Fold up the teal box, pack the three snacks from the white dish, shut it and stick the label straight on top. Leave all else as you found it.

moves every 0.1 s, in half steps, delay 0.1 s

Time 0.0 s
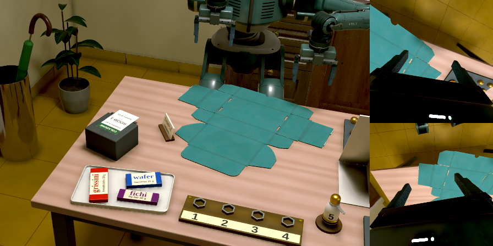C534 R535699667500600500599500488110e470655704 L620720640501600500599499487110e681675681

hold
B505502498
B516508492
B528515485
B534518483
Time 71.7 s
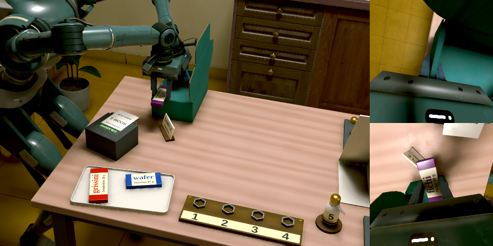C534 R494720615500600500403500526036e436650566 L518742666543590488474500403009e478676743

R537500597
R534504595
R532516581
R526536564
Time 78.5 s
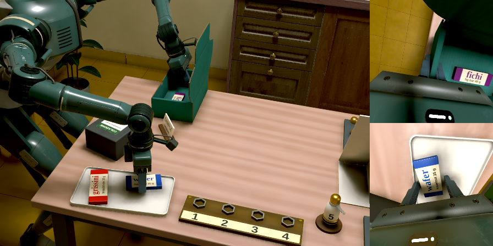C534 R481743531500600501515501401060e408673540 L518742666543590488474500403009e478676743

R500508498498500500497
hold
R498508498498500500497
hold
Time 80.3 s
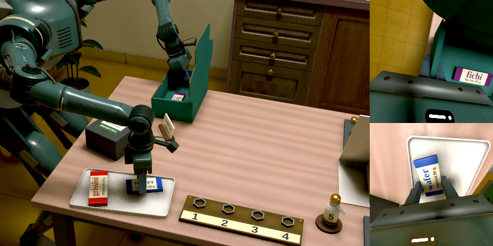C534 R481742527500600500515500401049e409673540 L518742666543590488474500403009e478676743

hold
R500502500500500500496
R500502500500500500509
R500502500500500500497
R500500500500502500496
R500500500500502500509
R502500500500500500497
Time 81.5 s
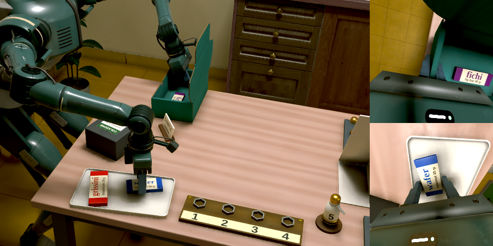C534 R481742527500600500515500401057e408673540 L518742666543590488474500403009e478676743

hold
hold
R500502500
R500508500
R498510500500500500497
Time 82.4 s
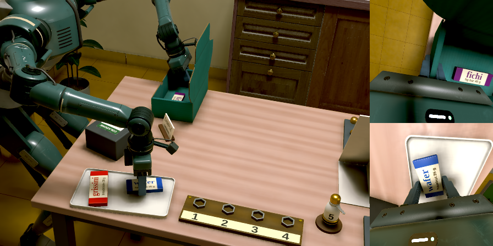C534 R481744527500600500515500401050e408674540 L518742666542590488474500403009e478676743

R500500500500500500497
hold
R502500500
hold
hold
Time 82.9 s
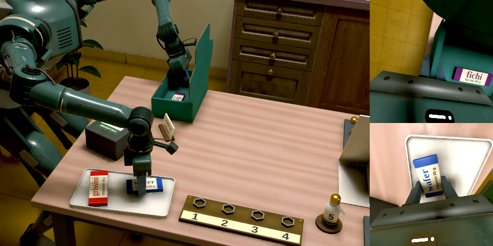C534 R481744527500600500515500401048e408674540 L518742666543590488474500403009e478676743

R500454500
R500410502
R501400506
R502416512500504502500
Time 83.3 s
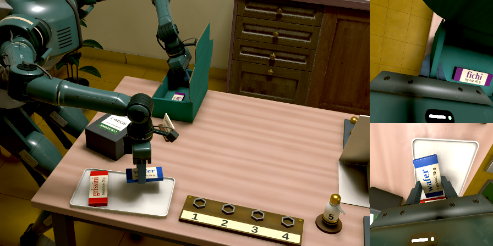C534 R481729528501600500515500401048e406669540 L518742666543590488474500403009e478676743

R504440530500524502500
R505460548500548500500
R506480562500560500500e499480504
R507496570502562500500
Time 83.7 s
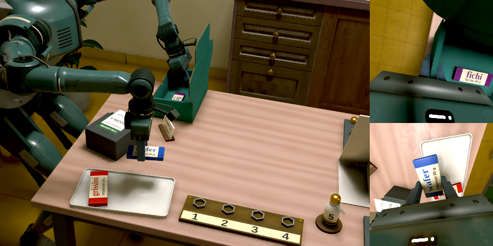C534 R482719537500600500484500401048e406665541 L518742666543590488474500403009e478676743

R506502574502564500500
R506502572500564500500
R506500572500564500500
R506502572500566500500
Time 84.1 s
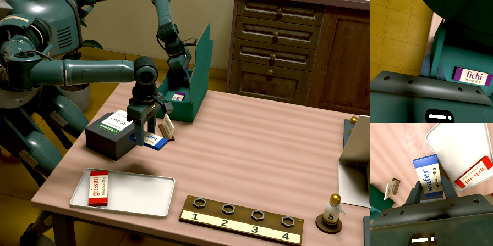C534 R483719554501600500440500420048e408663542 L518742666542590488474500403009e478676743

R506502572500566502500
R508500574502564500500e521482514
R508502572502564500500e521478516
R505502570500564500500
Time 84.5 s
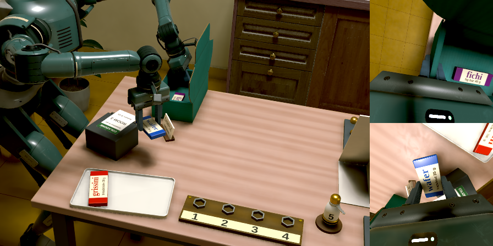C534 R484720572500600500407500464048e413659545 L518742666543590488474500403009e478676743

R506502572500566500500
R506500574500566500500
R509500580502564500500
R514500585502560500500
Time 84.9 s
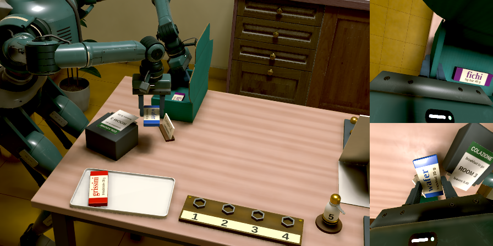C534 R485720587501600500400501506048e420656550 L518742666542590488474500403009e478676743

R520502584500540500500e547474546
R524500585500518502500
R532500592500506500500
R537500597
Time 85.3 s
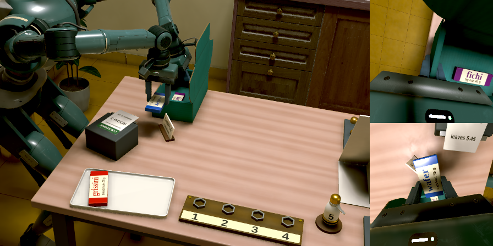C534 R491720606500600499403500526048e432651562 L518742666542590488474500403009e478676743

R539500600
R539500600502500500500
R539506596
R535514589
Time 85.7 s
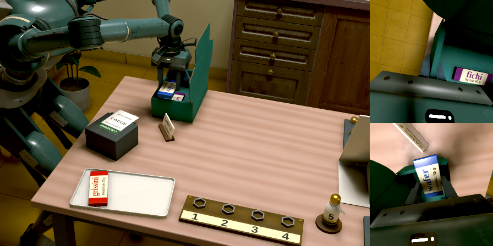C534 R499720628500600500403500526048e445652578 L518742666542590488474500403009e478676743

R527538566
R516562542
R509570517
R505566505
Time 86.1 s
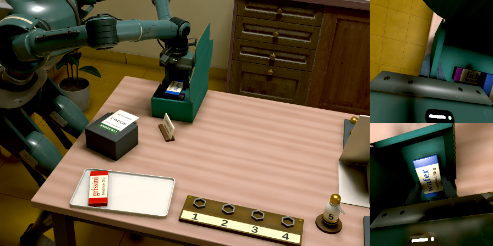C534 R503734639500600500403500526048e451658587 L518742666542590488474500403009e478676743

R502552502
R500534500500500500509
R500518498
hold
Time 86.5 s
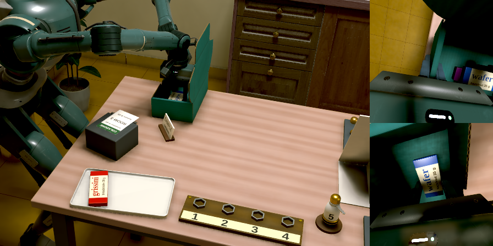C534 R503740639500600500403500526057e453662588 L518742666542590488474500403009e478676743

hold
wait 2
R500456498
R499414494
R493408483 L500508502499500496500
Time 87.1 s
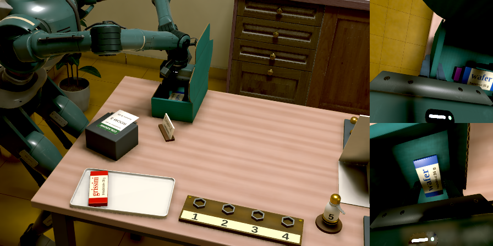C534 R503734638500600500403500526057e451658587 L518742666542590488474500403009e478676743

R486430468
R479454443e465468454
R471474422
R466488409
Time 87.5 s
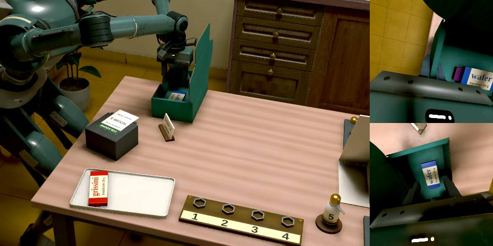C534 R500720629500600500403500526057e443651577 L518742666542590488474499403009e478676744

R463496403
R463500403
R463500403500500500514
R463500401498500500500
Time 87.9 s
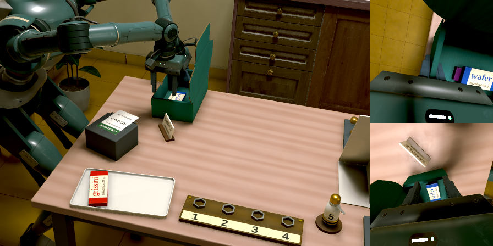C534 R491719608501600500403500526058e430651560 L518742666542590488474499403009e478676744

R461500402496496503500
R457500402494492503500
R455500403492488501500e432510454
R455502403492486501500e431512458
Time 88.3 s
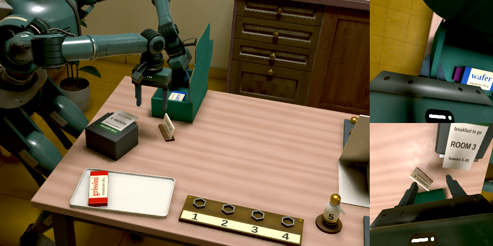C534 R482718586500600498402501521071e415654548 L518742666542590488474499403009e478676744

R455500405492486501500e431524460
R455500403490486502500e431542460
R455502403490486502500
R455502405490486502500
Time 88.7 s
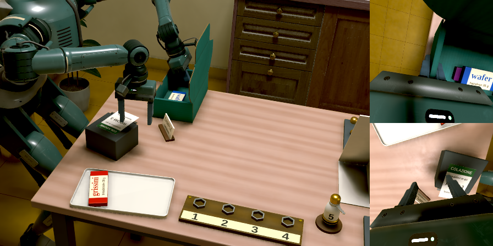C534 R471718564500600491401501510071e400662540 L518742666542590488474499403009e478676744

R453500405490486502500
R453500403492486500500
R455502403492486500500
R455504401490486502500
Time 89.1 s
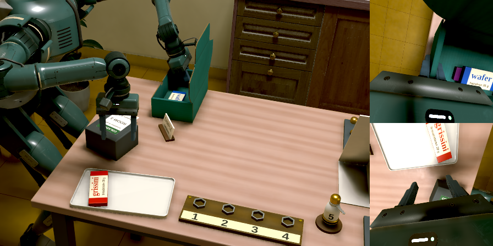C534 R461718543502599485400502499071e385671536 L518742666542590488474499403009e478676744

R455510403490486502500
R468524431494490501500
R482536461496494501500
R493540483
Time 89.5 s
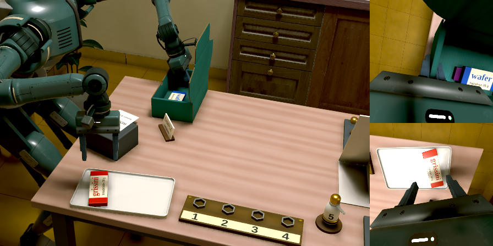C534 R452723524502598480400500490071e376679535 L518742666542590488474499403009e478676744

R499536496
R502522500498500500500
hold
hold
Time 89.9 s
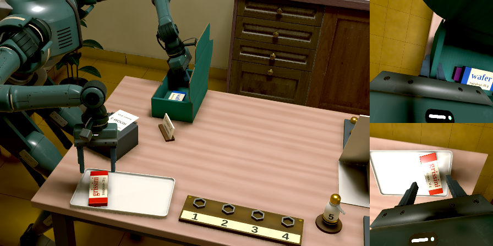C534 R452728524502598479401500490071e376680535 L518742666542590488474499403009e478676744

hold
R500524500515500501497
R499546496529498503496
R499554494529498503500
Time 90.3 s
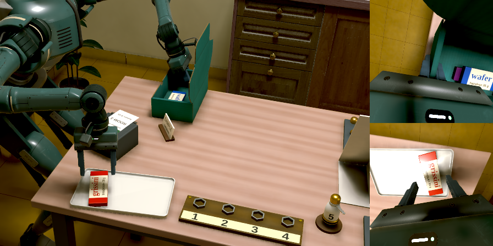C534 R452733523501600490401500489067e376680535 L518742666542590488474499403009e478676744

R499550496521500502497
R500544498
R500536500502500500500
R500520502
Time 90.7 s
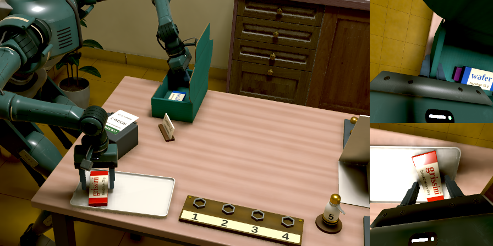C534 R452744523500600500401500489064e378680535 L518742666542590488474499403009e478676744

hold
hold
R500500500500500500497
R500500500500500500496
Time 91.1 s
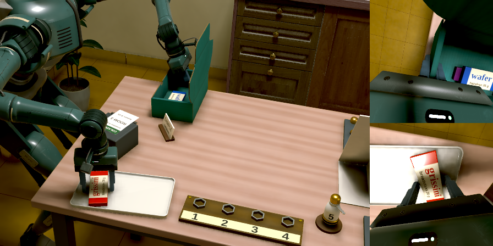C534 R452744523500600500401500489061e378680535 L518742666542590488474499403009e478676744

hold
R502500500500500500497
hold
R500500500500500500497
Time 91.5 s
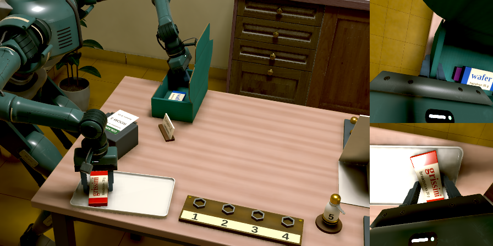C534 R452744523501600500401501489054e378680535 L518742666542590488474499403009e478676744

hold
R500500500500500500497
R502500500
R502500500500500502497
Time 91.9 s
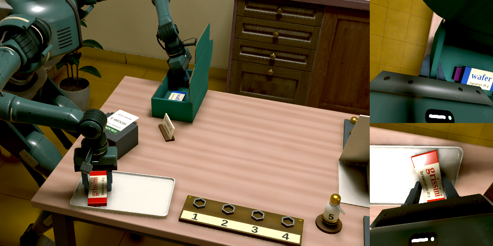C534 R452744523501600500401500489050e378680535 L518742666542590488474499403009e478676744

hold
R500500500500500500500
hold
hold
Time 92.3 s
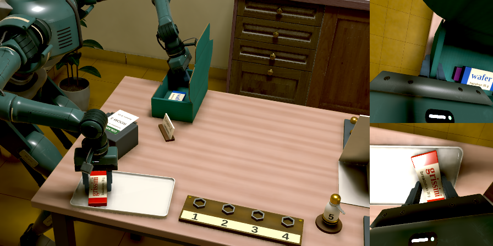C534 R452744523500600500401500489049e378680535 L518742666542590488474499403009e478676744

hold
R502454500
R502408502
R503398507
R510412519
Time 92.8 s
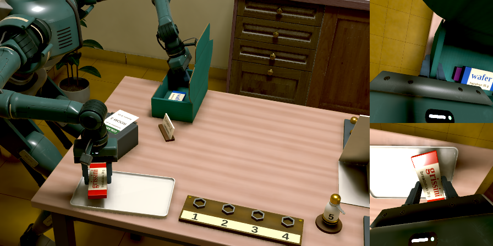C534 R452731523501600500401500489049e378679535 L518742666542590488474499403009e478676744

R522438541500506502500
R533464565500512500500
R540486584500514500500
R546498593500514500500
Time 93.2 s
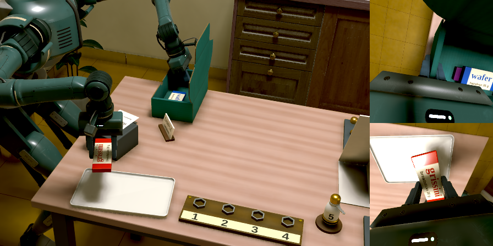C534 R457719534501600499400500495049e384674535 L518742666542590488474499403009e478676744

R549502597502516500500e552466508
R549502599502516500500
R549502599500514500500
R547502597500514500500
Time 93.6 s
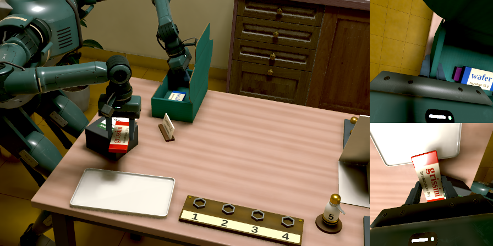C534 R469719559500600499400500508049e397667538 L518742666542590488474499403009e478676744

R547502597502516500500
R549502597502516500500
R549502597500516500500e577468540
R547500597500514500500
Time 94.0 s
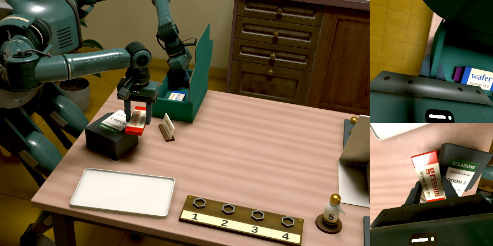C534 R478720577500600500402500518049e413661545 L518742666542590488474499403009e478676744

R545500599500512498500
R543502600502508500500
R541500600
R541500600
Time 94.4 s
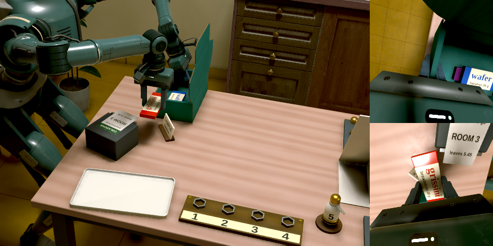C534 R488720600500600500403500526049e430657557 L518742666542590488474499403009e478676744

R539500600500500498500
R540500602
R540502602
R536508595e550498582
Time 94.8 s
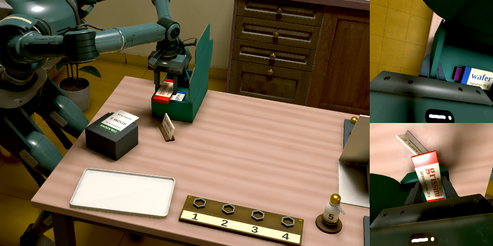C534 R497720622500600500403500526049e444657574 L518742666542590488474499403009e478676744

R529526576
R523546557
R514560530
R506560511
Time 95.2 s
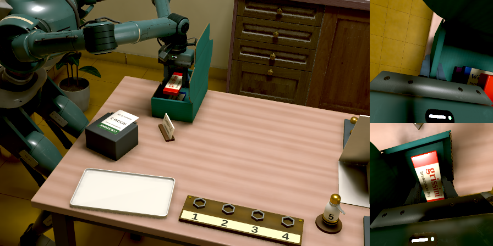C534 R503729638500600500403500526049e451660585 L518742666542590488474499403009e478676743

R502548502
R502534500500500500509
R502518498
hold
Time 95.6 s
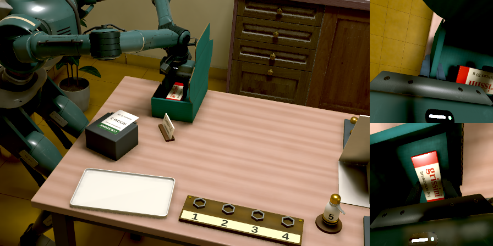C534 R503737638500600500403500526055e453664586 L518742666542590488474499403009e478676744

R500502500
hold
hold
hold
R502452500
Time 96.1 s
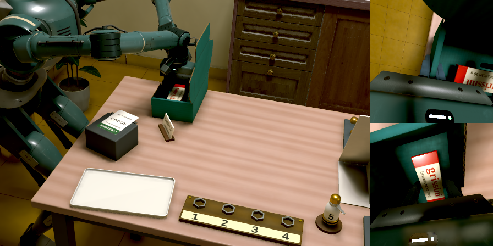C534 R503737638500600500403500526058e453664585 L518742666542590488474499403009e478676744

R501410496502500500503
R492412479507500497500
R480438457514500497500
R467462435524500496500
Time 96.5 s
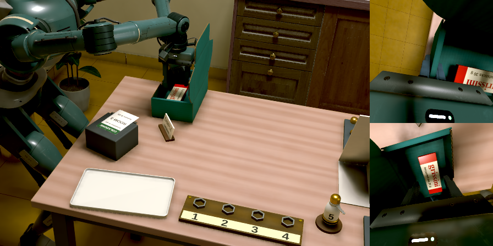C534 R501720633502600505403500526061e447657578 L518742666542590488474499403009e478676744

R460482418529500492500
R464492409535500491500
R474496407539500491500
R486496405545500489500
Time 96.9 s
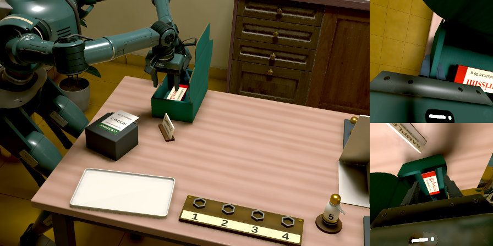C534 R493716612510593535403501526061e428664553 L518742666542590488474499403009e478676744

R496496405547500489500
R516492411544506487500
R540488423542512486500
R570484438538518487500
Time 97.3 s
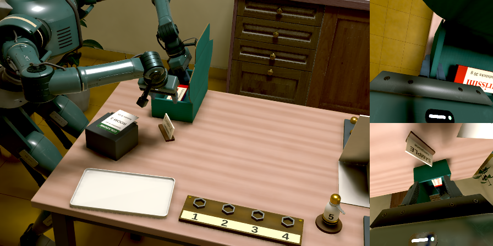C534 R497714595520577561405501530061e413675542 L518742666542590488474499403009e478676744

R595482451534526487500
R605482464528532488500
R603484476522532490500e545508524
R587490516513522493500
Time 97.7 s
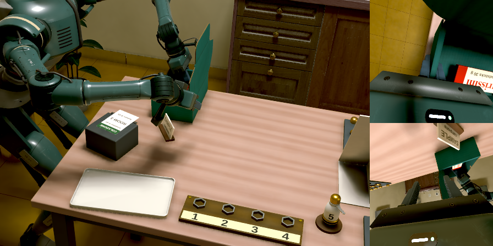C534 R518710586541559570414500550061e421679546 L518742666542590488474499403009e478676744

R559498556504510497500
R513500557500498500500
R472500534500490500500
R458500524500486500500
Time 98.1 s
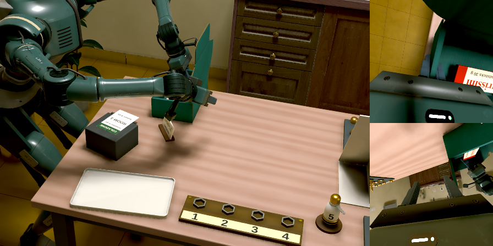C534 R521710596541557571413500550061e425679548 L518742666543590488474499403009e478676744

R459502530500482500500
R465502539500478500500
R472500544500476500500
R481500550500476500500
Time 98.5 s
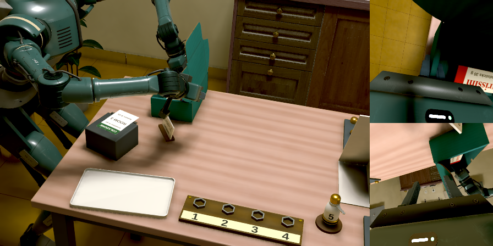C534 R514710604529557577406500535061e424679547 L518742666543590487474499404009e478676744

R490500555500480500500
R498500553500486502500
R504500554500492502500
R508500551500496500500
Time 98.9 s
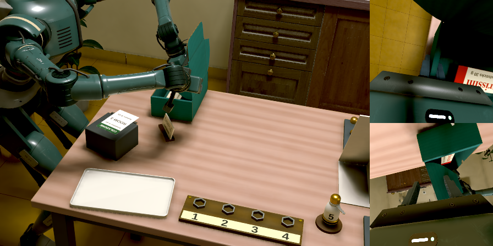C534 R514710614522557579404500526061e429680551 L518742666542590488475499403009e478676744

R511500547500498500460
R512500528500500500460
R510500508500502500460
R508502499500502500460
